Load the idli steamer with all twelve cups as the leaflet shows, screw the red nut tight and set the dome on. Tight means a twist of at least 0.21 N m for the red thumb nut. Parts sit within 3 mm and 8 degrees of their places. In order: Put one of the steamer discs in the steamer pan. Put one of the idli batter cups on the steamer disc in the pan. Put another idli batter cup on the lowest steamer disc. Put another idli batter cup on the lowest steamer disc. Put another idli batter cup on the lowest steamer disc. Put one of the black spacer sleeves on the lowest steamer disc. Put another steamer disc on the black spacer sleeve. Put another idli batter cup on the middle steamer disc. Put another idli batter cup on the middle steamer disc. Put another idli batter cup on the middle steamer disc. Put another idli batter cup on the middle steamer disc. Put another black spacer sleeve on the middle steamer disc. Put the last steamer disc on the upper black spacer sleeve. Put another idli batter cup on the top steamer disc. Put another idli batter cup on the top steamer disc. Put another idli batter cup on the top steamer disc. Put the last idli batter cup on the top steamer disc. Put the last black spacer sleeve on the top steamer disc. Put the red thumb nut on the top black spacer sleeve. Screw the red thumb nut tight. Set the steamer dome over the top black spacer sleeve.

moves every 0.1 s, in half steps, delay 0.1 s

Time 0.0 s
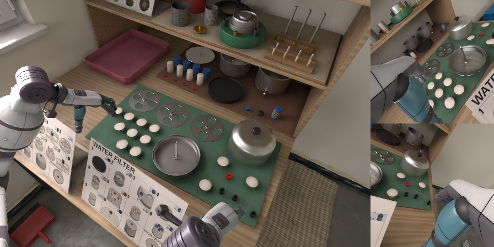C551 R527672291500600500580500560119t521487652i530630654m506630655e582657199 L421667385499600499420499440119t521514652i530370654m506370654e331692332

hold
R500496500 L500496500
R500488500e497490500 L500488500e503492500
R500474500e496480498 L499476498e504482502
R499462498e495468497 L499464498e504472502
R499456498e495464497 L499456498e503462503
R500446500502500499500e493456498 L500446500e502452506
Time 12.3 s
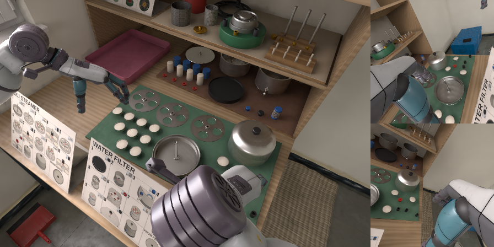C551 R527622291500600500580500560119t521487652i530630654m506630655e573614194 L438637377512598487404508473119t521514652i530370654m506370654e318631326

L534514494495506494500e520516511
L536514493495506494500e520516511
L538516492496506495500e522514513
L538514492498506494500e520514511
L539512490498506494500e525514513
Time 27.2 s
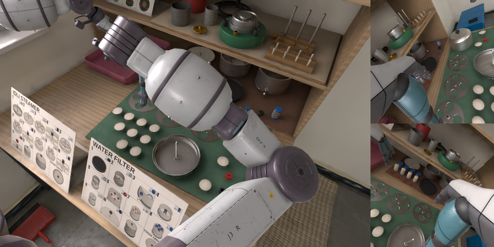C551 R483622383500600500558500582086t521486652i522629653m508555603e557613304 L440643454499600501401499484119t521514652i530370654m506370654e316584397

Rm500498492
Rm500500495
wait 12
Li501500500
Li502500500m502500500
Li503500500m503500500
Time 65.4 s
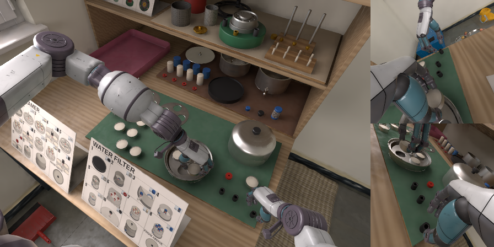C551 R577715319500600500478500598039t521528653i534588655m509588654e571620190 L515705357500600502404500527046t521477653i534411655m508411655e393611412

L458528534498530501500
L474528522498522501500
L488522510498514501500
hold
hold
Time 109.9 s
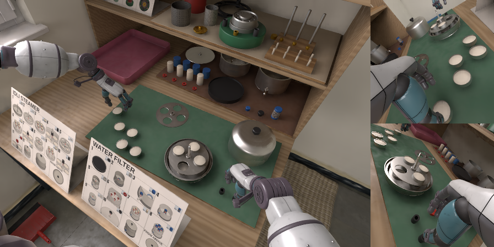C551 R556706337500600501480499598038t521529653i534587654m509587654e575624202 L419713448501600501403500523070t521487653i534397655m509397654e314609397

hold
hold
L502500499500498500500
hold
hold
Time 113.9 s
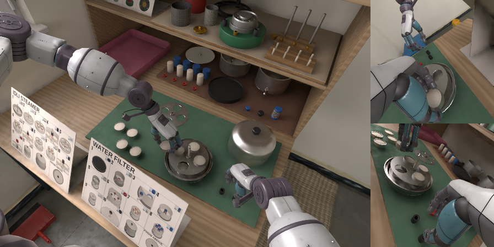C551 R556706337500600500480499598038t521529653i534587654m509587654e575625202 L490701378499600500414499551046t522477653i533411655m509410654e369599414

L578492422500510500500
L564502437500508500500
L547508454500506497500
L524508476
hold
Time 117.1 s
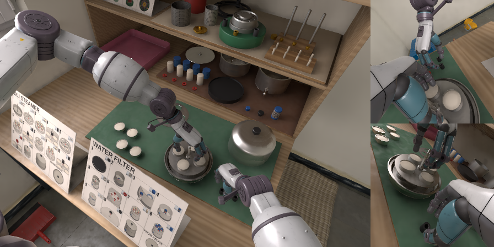C551 R548715342500600500480500598038t521529653i534587654m509587654e575632209 L510701375500600496407501536064t521484654i534400655m509400655e388597413

L485510590493462498500e470488502
L481508588493462498500e467490502
L478512588494462500500
L475514587494462500500
L475512587494462500500
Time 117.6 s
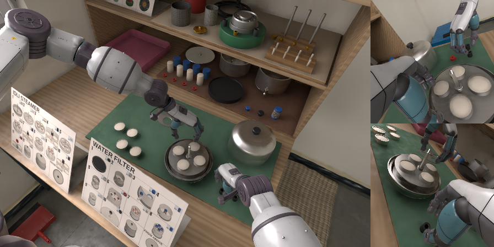C551 R548715342500600500480500598038t521529653i534587654m509587654e575632209 L506704400504599489400504499063t521484654i534400655m509400655e378597414

L472512587494462500500
L472510587496462498500e469508500
L471512586496462498500e467512499
L472512584494462500500e470518499
L474512586494462500500e473522499
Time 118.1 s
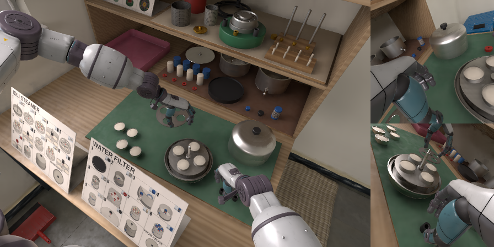C551 R547715342500600500480500598038t521529653i534587654m509587654e575632209 L500707420508599486405504468063t521484654i534400655m509400655e371599414

Re503496503 L472518584494462500500e476526500
L474516583496462498500e477526498
L472518584494460500500e482528497
L474524580494462500500e490530498
L479528565496468498500e496528498
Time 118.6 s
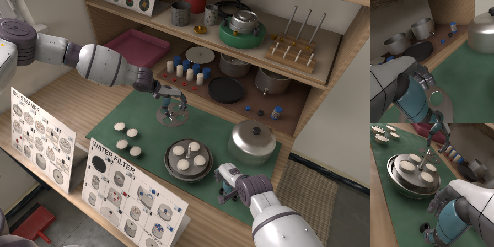C551 R547715342500600500480500598038t521529653i534587654m509587654e575631209 L492712443515598483424500435063t521484654i534400655m509400655e365606413

L487528543499476498500e499526498
L494516521500488500500e499518498
L500506506500496500500e499508498
hold
hold
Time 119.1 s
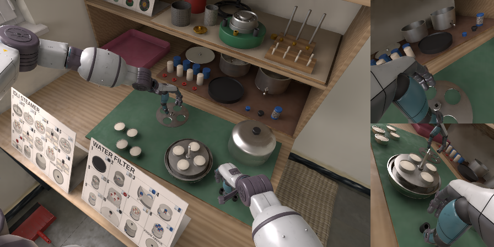C551 R548715343500600500480500598038t521529653i534587654m509587654e575631209 L490716452518597484434499425063t521484654i534400655m509400655e365610413

hold
Lt500503500i499496501m500506498
Lt500512501i495486501m498522486
Lt500522500i494479500m498538465
Lt500525498i490477497m500537449
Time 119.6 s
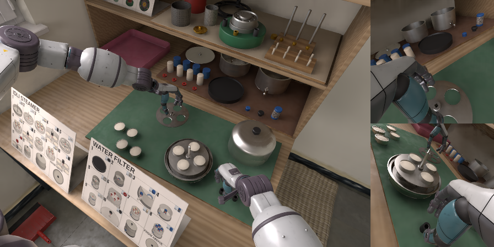C551 R548715343500600500480500598038t521529653i534587654m509587654e575631210 L490716451518597484434500425070t521495654i530387656m507424639e365610413

Lt500518498i492487498m501520457
Lt500510498i494491498m501508474
Lm501502490
Lm500501496
Lm500500498
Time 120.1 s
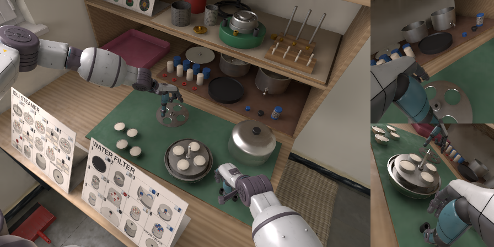C551 R548715343500600500480500598038t521529653i534587654m509587654e575631210 L490716451518597484434500425085t521514652i521372653m508446594e365610413

R502504499t500501500i500499500m500499500 Lt500498501i500502501
R502522496t500505500i500496500m500496500 L500502500t500495501i500505501
R502542493 L500506500t500492501i500508501
R500542494501500502500t500504500i500495500m500495500 L500510500t500490501i500510500
R502528499t500504500i500495500m500495500 L501510502t500488501i500510500
R500512500 L500512500i500510500
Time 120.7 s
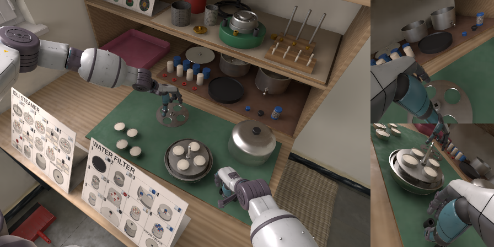C551 R548722342500600500480500598030t522533653i534583654m509583654e574633210 L490717451518597484434499425074t521507653i522381655m508446593e365610413

R500504500t500503500i500495500m500495500 L500512500i500510500
Rt500504500i500495500m500495500 L500512500t500498498i500511496
Ri500495500m500495500 L500512500t500495499i501511490
Rt500504500i500495500m500495500 L500512500t500492500i502510486
Rt500504500i500495500m500495500 L500512500t500492499i503509485
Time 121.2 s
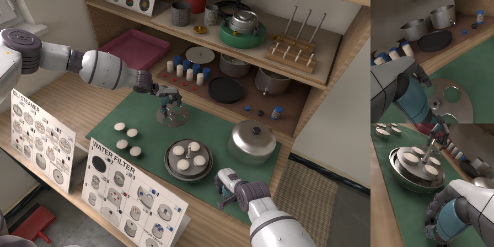C551 R548723342499600500480499598017t522538653i534576655m509576654e574634210 L490720451518597484434499425053t521496653i522400650m508446593e366612413

Rt499499500i500495500m500501500 L500508500t501490493i502509490
Rt500504499i499499499m500499499 L498508501t502489485i501503495
Rt500509497i499498498m499497498 Lt502489481i500503499
R500498500i499499499 L500502500t501491486
R500486500t501508498 Lt500497497i500501500
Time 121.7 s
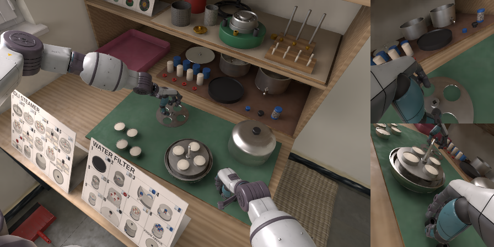C551 R548723341499600500480499598013t521540653i533573654m509575654e574634210 L490722452518597484434499425029t524477637i525411635m508446593e366614413

R497470503i500497499m500495498 Lt500500503i501504499m500500498
R486444515 Lt500502500i500501500m500500499
R471422528i499496499 Lt500498497m500500501
R454418545500498500500t501508498m500495498 Lt500496496m500500501
R442428558e511500559 Lt500496498
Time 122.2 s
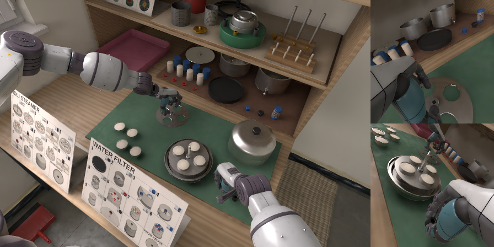C551 R545713344499600501480499598012t522541653i534572654m509574654e575632210 L490722451518597484434500425026t524476635i525413635m508446592e366614413

R436438563t501509498e510504573 Lt500499500
R434440564499498498500 Lt500499500
R434438567
R431440567500498500500i500496499m500494498
R431446567
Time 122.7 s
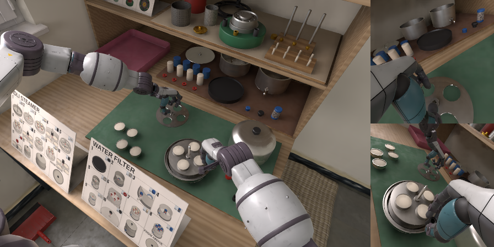C551 R529695360500600500479500598012t522541653i533572654m509574654e577633229 L490722452518597484434499425023t524472633i525413635m508446593e366614413

R433452566500498500500t501509497e493502593
R443470557t501510497i499496498
R457488542
R477502522
hold
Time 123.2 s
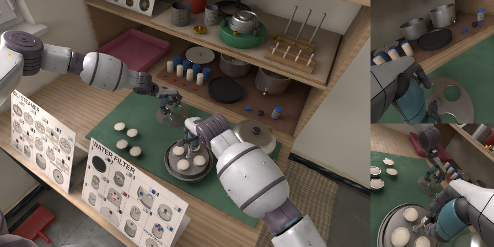C551 R513686376500600500478500597012t522541653i534572654m509574655e575635250 L490723452518597484434499425022t524472633i525413635m508446593e366614413

hold
hold
hold
R498504501
R499508498
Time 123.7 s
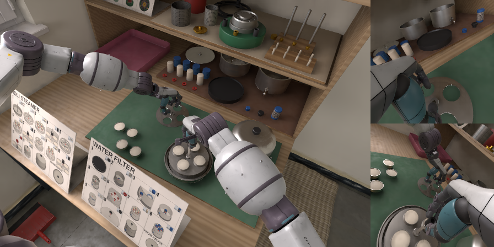C551 R512686377500600500478500597012t522541653i534572654m509574655e575636251 L490722452518597484434500425022t524472633i525413635m508446593e366614413

R499510498
R500510500
R500512500
R500512500
R500512500
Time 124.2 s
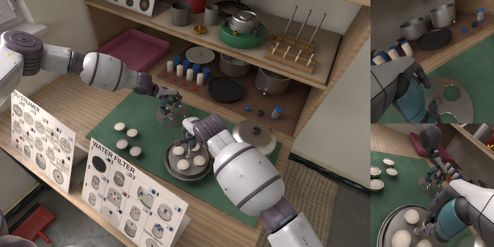C551 R512689376500600500478500597012t522541653i534572654m509574655e574637251 L490722452518597484434500425022t524472633i525413635m508446593e366614413

R500512500
R500512500
R500512500
R500512500
R500510500
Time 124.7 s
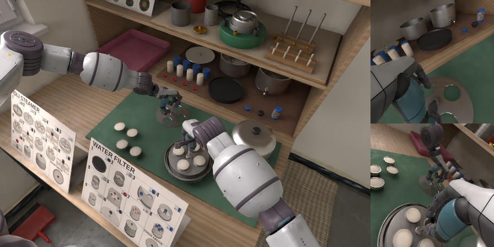C551 R512691376500600500478500597012t522541653i534572654m509574655e574638250 L490722452518597484434499425022t524472633i525413635m508446593e366614413

R500506500
hold
hold
hold
R500524500
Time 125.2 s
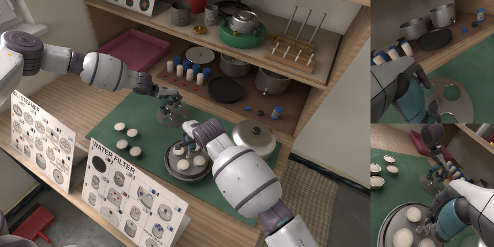C551 R512693377500600500478500597012t522541653i534572654m509574654e574639250 L490723452518597484434499425022t524472633i525413635m508446593e366614413

R500546500
R502560499e495520497
R500552500502500499500
R500538500
R500520500
